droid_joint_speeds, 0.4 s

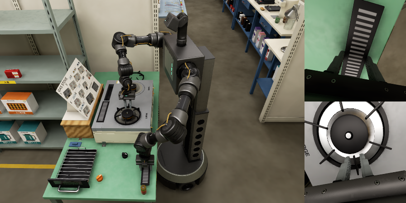R joints 103 -6 -116 99 -53 5 -60, 450 62 1055, 4 15 -99, 97 -25 0, 23. L joints 78 61 -121 97 -49 -10 19, 408 472 872, 0 0 -100, -97 25 0, 53. Torso joints 887. Base. Camera 491 1264 2120, -14 -75 -65, -98 21 -4

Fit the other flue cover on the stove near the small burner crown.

[0.11, 0.04, 0.08, 0.08, -0.05, 0.07, 0.05, 0.79, 0.25, 0.13, 0.08, 0.27, -0.30, -0.01, 0.13, 0.61, 0.000, 0.000, 0.000, 0.000]
